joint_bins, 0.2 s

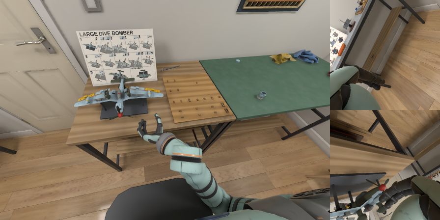R joints 6 2 -43 144 13 -84 -82, 380 -8 972, 100 0 -3, -2 86 -51, 44, tips 13 11 105, 20 68 106, 6 68 106. L joints -67 67 50 138 80 -109 130, 145 557 903, -21 -1 -98, -15 -99 5, 81, tips 13 10 103, 18 -89 104, 3 -90 105. Torso joints 225. Base. Camera 143 -11 1340, 59 -13 -80, -18 -98 3

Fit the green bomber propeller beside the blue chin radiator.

128 128 127 128 127 128 128 141 128 128 128 128 128 128 128 128 128 128 127 128 128 127 129 127 255 128 128 128 128 128 128 128 128 128 128 128 128 128
